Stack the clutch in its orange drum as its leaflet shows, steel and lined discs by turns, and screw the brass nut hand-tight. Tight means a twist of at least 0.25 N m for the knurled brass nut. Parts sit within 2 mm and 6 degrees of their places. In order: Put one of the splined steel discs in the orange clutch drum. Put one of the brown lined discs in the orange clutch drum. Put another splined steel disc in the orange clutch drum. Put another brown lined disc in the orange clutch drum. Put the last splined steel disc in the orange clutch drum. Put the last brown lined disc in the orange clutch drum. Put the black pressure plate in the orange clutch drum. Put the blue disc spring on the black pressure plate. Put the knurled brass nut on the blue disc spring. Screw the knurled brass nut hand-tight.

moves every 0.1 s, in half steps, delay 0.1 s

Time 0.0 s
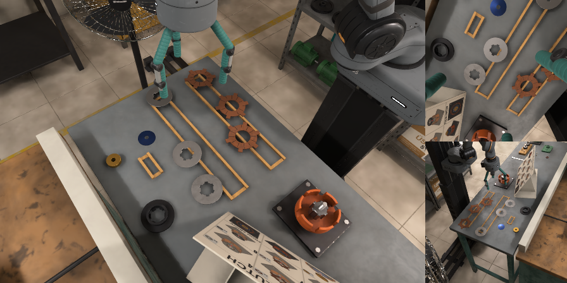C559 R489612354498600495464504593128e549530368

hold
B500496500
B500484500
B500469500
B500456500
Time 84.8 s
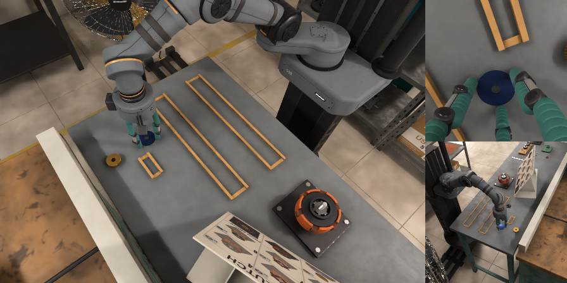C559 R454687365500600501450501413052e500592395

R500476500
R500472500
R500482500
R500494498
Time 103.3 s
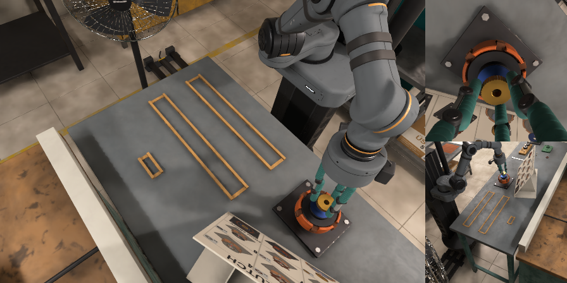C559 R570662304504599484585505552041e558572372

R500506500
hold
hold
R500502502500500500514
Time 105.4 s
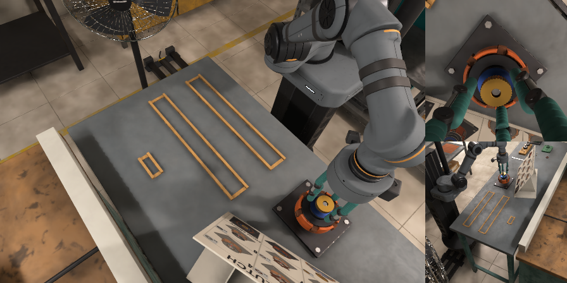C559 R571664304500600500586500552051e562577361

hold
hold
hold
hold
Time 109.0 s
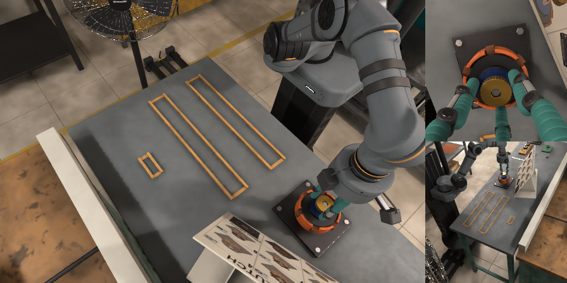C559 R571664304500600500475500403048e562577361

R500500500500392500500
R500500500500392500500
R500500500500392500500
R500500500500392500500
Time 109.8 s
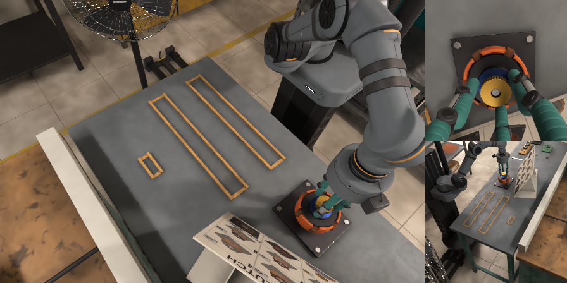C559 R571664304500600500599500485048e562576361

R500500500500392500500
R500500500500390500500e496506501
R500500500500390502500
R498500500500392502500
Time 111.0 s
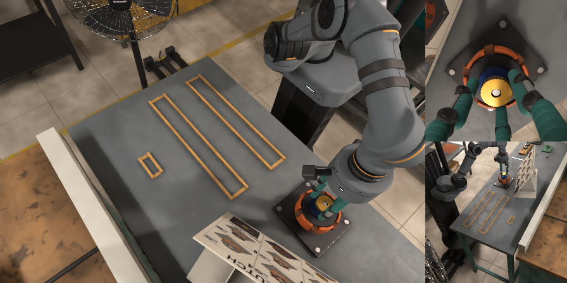C559 R570664304500600500430500572048e562577361

hold
hold
hold
R500500500500500500483
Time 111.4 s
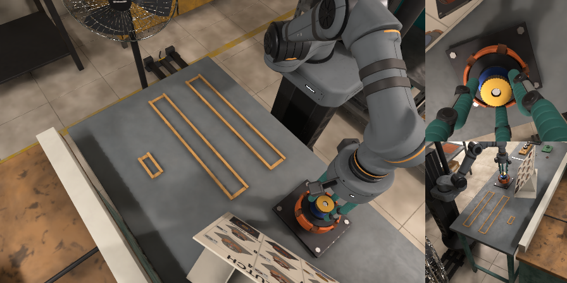C559 R571664304500600500413500549048e562576361

hold
hold
hold
hold
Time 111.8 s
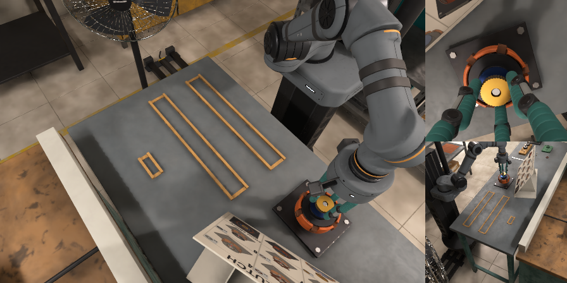C559 R571664304500600500413500549041e562576361

hold
R500500500500526500500
R500500500500570500500
R500500500500598500500
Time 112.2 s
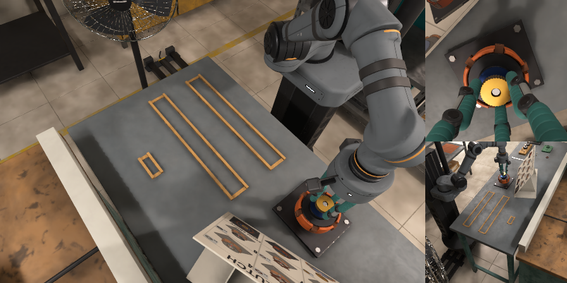C559 R571664304500600500421500562040e562576361

R500500500500606500500e498506502
R500500500500608500500
R500500500500610500500
R500500500500610500500
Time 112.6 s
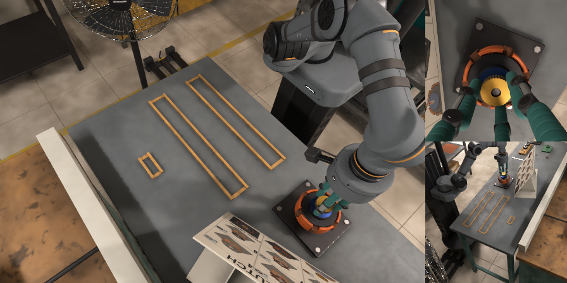C559 R571664304500600500491500600040e562577361

R500500500500608498500
R500500500500608498500
R500500500500608500500
R500500500500608498500
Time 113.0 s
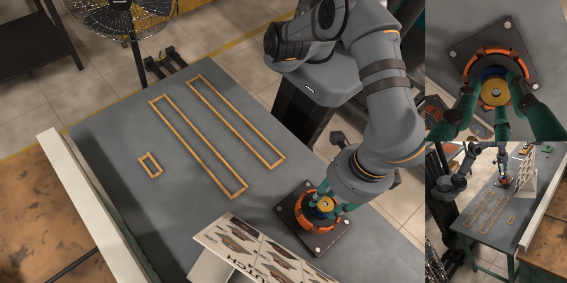C559 R571664304500600500568500574040e562577361

R500500500500610498500
R500500500500610500500
R500500500500608498500e494508501
R500500500500608498500
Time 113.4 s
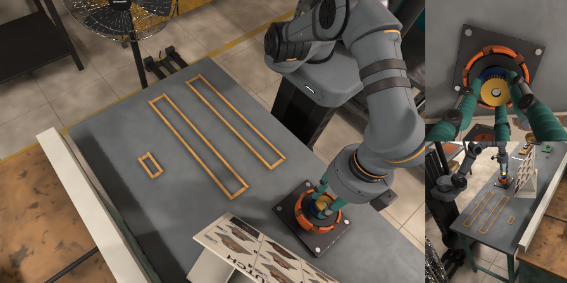C559 R571664304500600500600500499040e562577361

R500500500500608500500
R502500500500610500500
R502500500500610498500
R502500500500608498500
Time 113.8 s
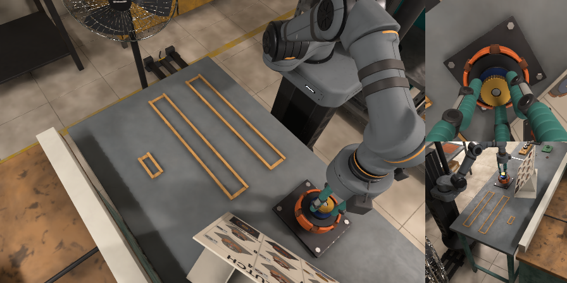C559 R570664304500600500566500425040e561577361

R502500500500608500500
R502500500500610500500
R500500498500608498500
R500500498500608500500
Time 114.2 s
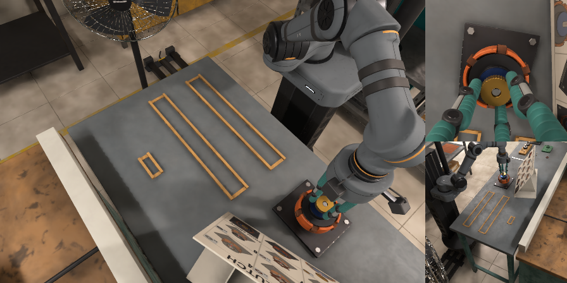C559 R570664304500600500490500401040e562577361

R500500498500610500500
R500500498500608500500
R500500498500608500500
R500500498500608500500e498504502
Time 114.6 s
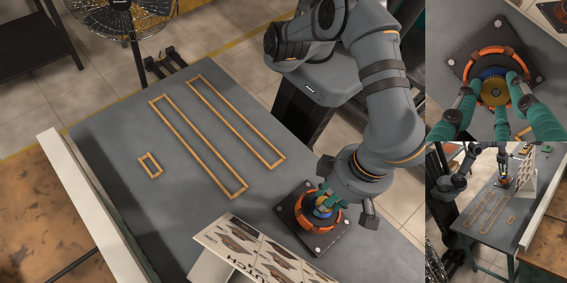C559 R571664304500600500420500441040e562577361

R500500498500608500500
R500500498500584500500
R500500498500540500500
hold
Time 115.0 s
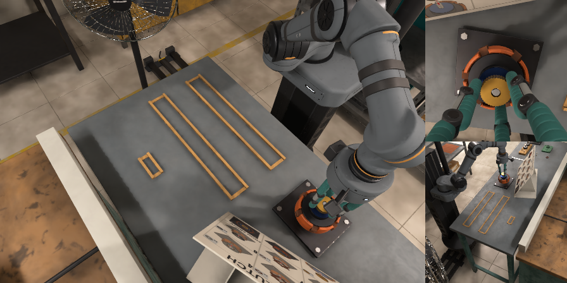C559 R571664304500600500400500505040e562577361

hold
R500500498500500500515
R500500498500500500508
hold
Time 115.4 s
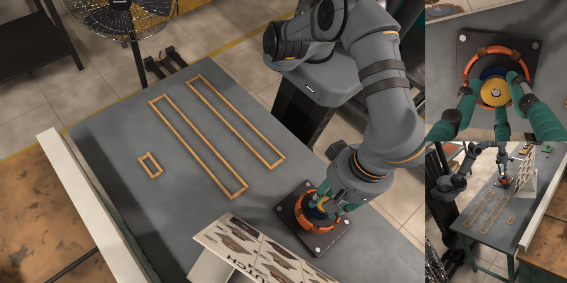C559 R571664304500600500400500506044e562577361

hold
R498500502500492500500
R498500502500454500500
R500500500500412500500
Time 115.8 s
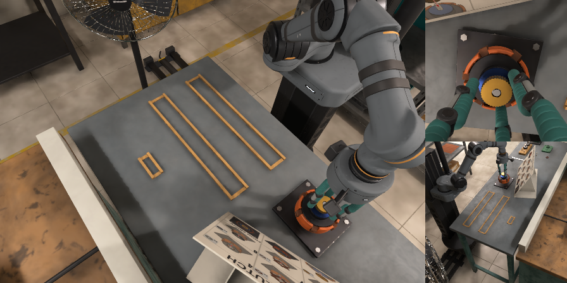C559 R571664304500600500400500499048e562577361

R500500500500394500500
R500500500500392500500
R500500500500392500500
R500500500500390500500
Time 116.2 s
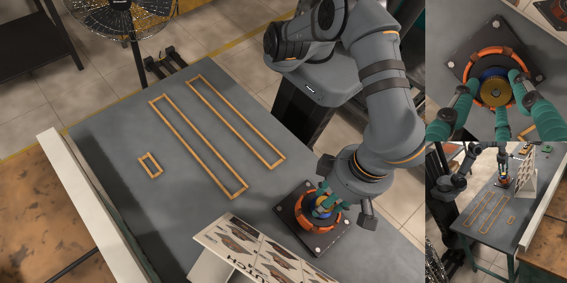C559 R571664304500600500431500428048e562577361

R500500500498392500500
R500500500498392500500
R500498500500392500500
R500500500500392500500
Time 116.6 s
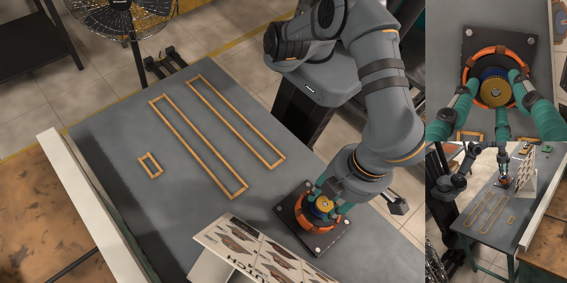C559 R570664304500600500507500400048e562577361

R502500500500390500500
R500500500500390502500
R500500500500392502500e500506498
R500500500500392500500
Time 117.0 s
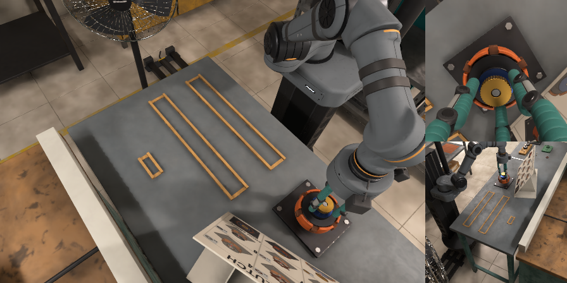C559 R571664304500600500579500438048e562576361

R498500500500392500500
R498500500500392500500
R500500500500392500500
R500500500500392500500
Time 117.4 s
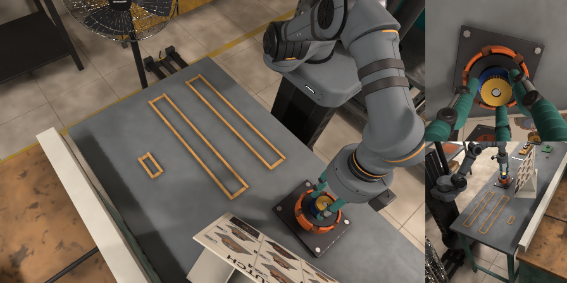C559 R571664304500600500599500516048e562577361

R500500500500392500500
R502500500500392502500
R502500500500392502500
R500500500500390500500
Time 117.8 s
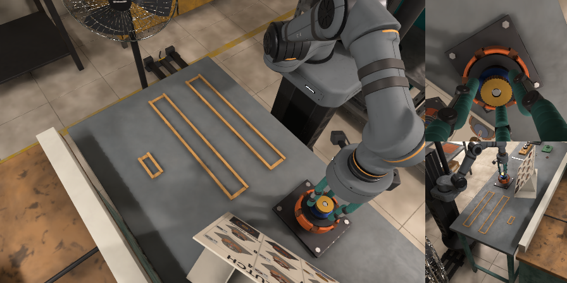C559 R571664304500600500555500584048e562577361

R498500500500390500500
R500500500500392502500
R500500500500392502500
R500500500500392500500
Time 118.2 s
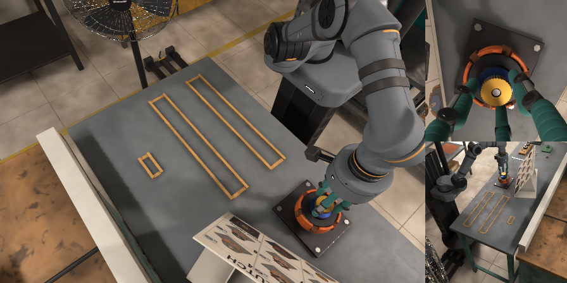C559 R571664304500600500474500597048e562576361

R498500500500392500500
R500500500500400500500
R500500500500438500500
R500500500500478502500
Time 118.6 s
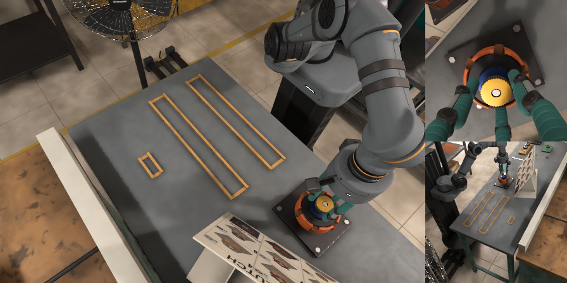C559 R571664304501600500415500552048e562576361

R500500500
hold
hold
R500500500500502498483
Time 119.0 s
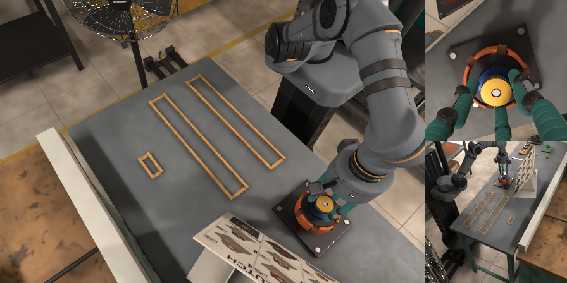C559 R571664304500600500413500549048e562576361

hold
R500500500500500500500
R500500500
hold
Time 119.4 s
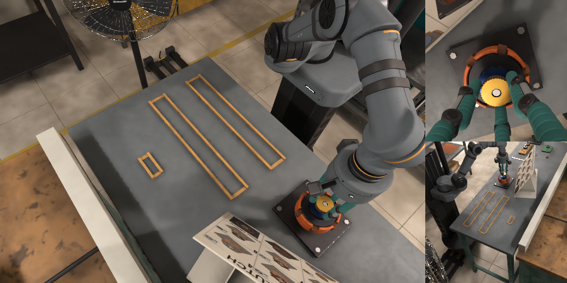C559 R571664304500600500413500549041e562576361

hold
R500500500500508500500
R500500500500546500500
R500500500500588500500e498504502
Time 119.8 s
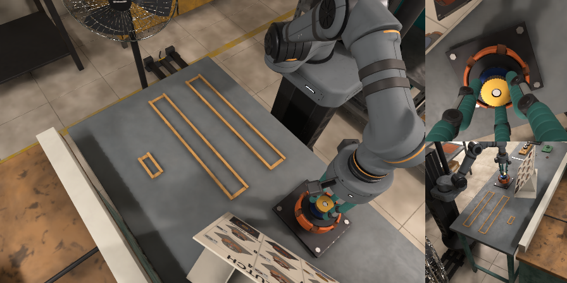C559 R571664304500600500417500555040e562576361

R500500500500606500500
R500500500500608500500
R500500500500608500500
R502500500500608498500
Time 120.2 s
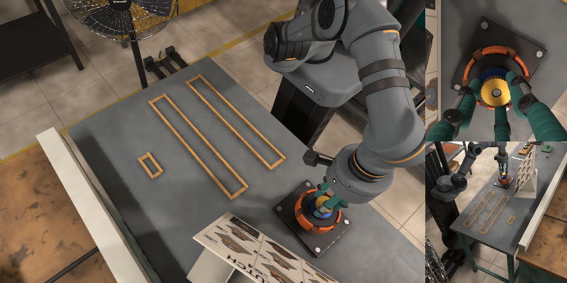C559 R570664304500600500481500598040e562577361

R502500500500608498500
R502500500500608498500
R502500500500610498500e496506499
R502500500500610498500
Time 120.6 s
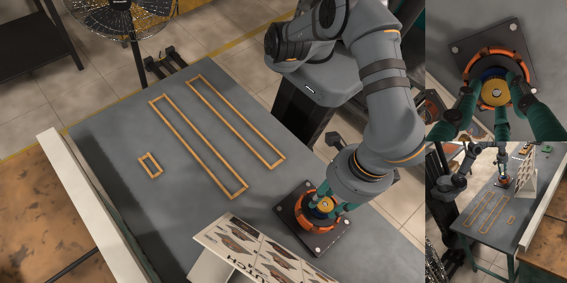C559 R570664304499600500568500573040e562577361

R502500500500608498500
R502500498500608498500
R500500498500608498500
R500500498498608498500
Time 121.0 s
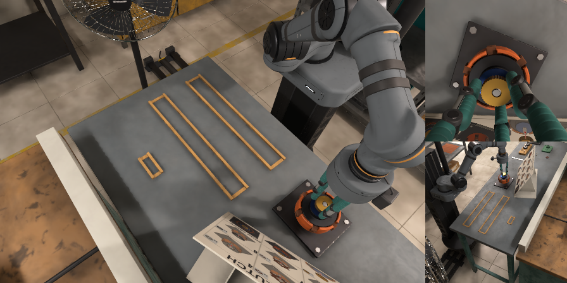C559 R571664304499600500600501510040e562577361

R500500498498608498500
R500500498500608498500
R500500498498610498500
R500500498498610500500e497502504
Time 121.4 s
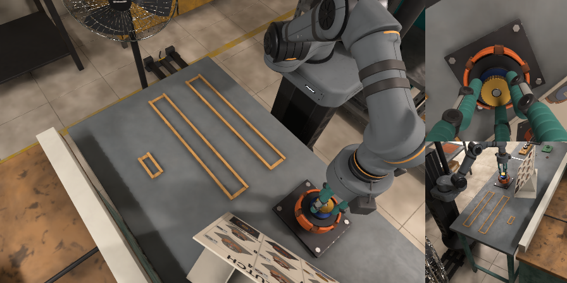C559 R571664304500600500574500433040e562577361

R500500498500608500500
R500500498500608500500
R500500498500608500500
R500500498500608500500
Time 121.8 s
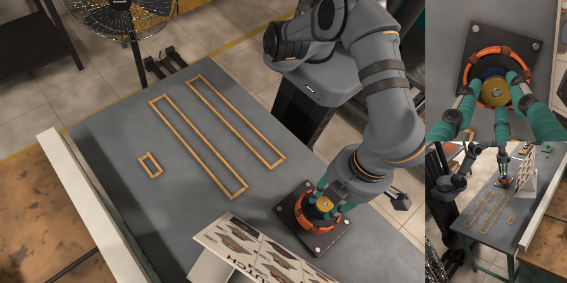C559 R571664304500600500500500400040e562577361

R500500500500610500500
R500500500500610500500
R500500500500608500500e498506500
R500500500500608500500
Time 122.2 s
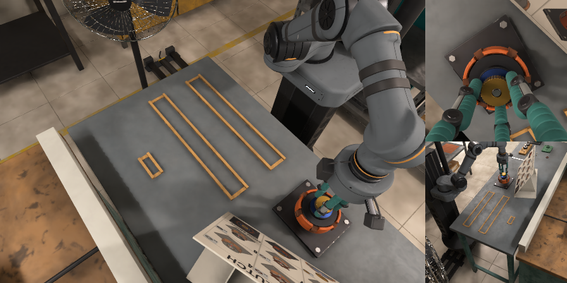C559 R571665304500600500426500433040e562577361

R500500500500608498500
R500500500500602500500
R500500500500564500500
hold
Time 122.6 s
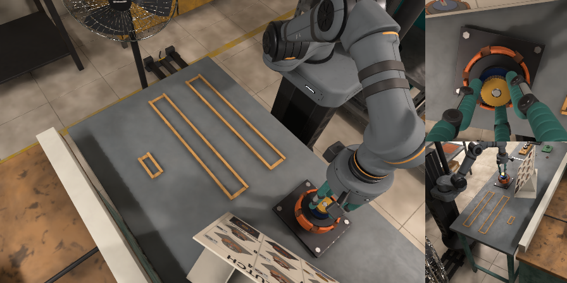C559 R571665304500600500400500503040e562578361

hold
hold
R500500500500500500515
R500500500500500500508
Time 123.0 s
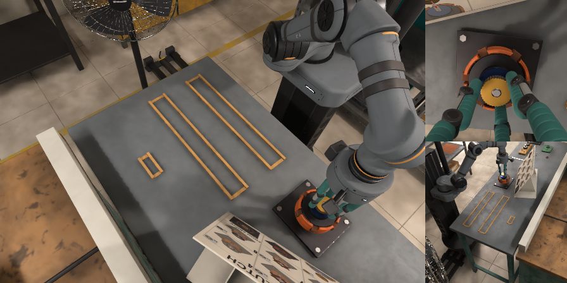C559 R571665304500600500400500506040e562578361

hold
hold
R500500500500476500500
R500500500500432500500
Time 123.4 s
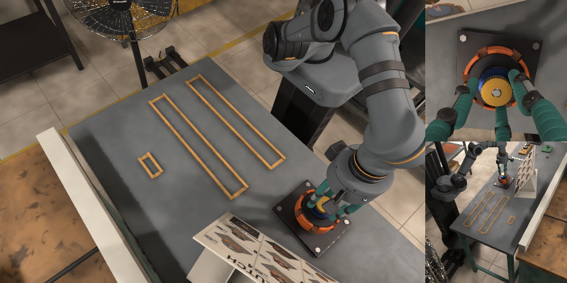C559 R571665304500600500400500504048e562578361

R500500500500400500500
R500500500500392500500
R500500500500392500500
R500500500500392500500
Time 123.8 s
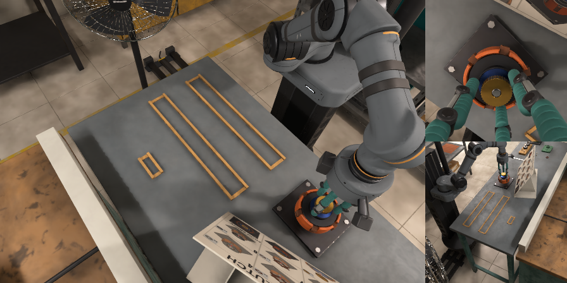C559 R571665304500600500423500436048e562577361

R500500500498390500500
R500500500498390500500
R500500500500392500500
R500500500500392500500
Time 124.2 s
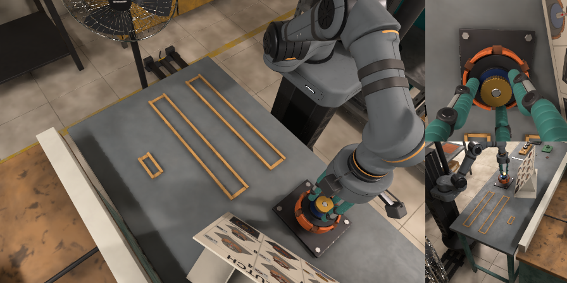C559 R571665304500600500496500400048e562577361

R500500500500392500500
R500500500500392502500
R500500500500392502500
R500500500500392500500
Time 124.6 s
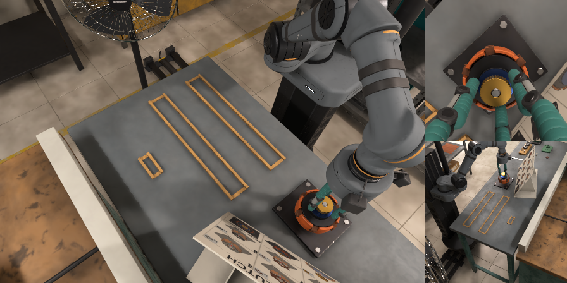C559 R571665304500600500571500430048e562577361

R498500500500392500500
R498500500500392500500e496506501
R500500500500392500500
R500500500500390500500
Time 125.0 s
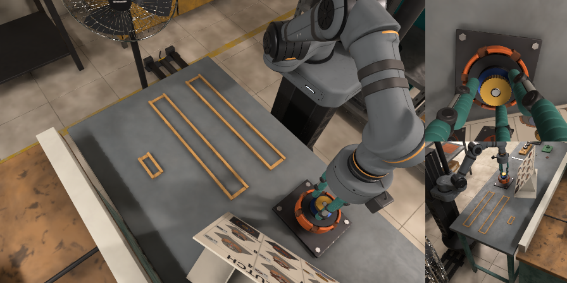C559 R571665304500600500600500505048e562577361

R500500500500390500500
R500500500500392502500
R500500500500392502500
R502500500500392500500
